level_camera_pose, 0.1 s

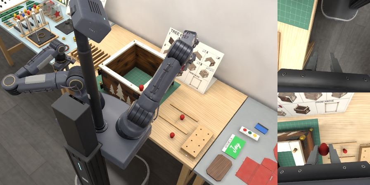R 278 1065 1097, 0 100 0, 76 0 -65, 27. L -452 1150 1114, 0 100 0, -49 0 -87, 30. Base. Camera 1313, 1 77 64, 100 -1 0
R570766524500600500576500435027 L387787528500600500451500413030 B500500500

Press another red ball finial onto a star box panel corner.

R563755531500600500576500435000
